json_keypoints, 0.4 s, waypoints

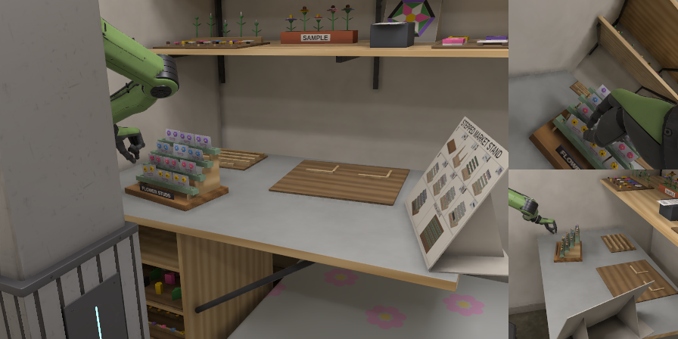R 257 -619 138, -12 -36 -93, 3 -93 36, 0, tips 20 37 125, 21 57 126, 6 34 78, -10 33 67. Base. Camera -786 540 559, 45 -84 -30, -89 -46 -3
{"arm": {"points": [271.9, -576.1, 249.2, 257.1, -609.8, 134.5, 257.7, -628.4, 141.7], "thumb": [20.1, 37.3, 124.5], "index": [21.2, 56.9, 125.7], "middle": [5.6, 33.7, 78.2], "ring": [-9.7, 32.9, 66.8]}, "base": [0.0, 0.0, 0.000]}

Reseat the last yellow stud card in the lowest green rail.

{"arm": {"points": [306.3, -622.4, 232.6, 279.8, -646.9, 117.7, 278.9, -666.2, 123.9], "thumb": [20.2, 36.6, 124.6], "ring": [-9.8, 33.1, 66.5]}}
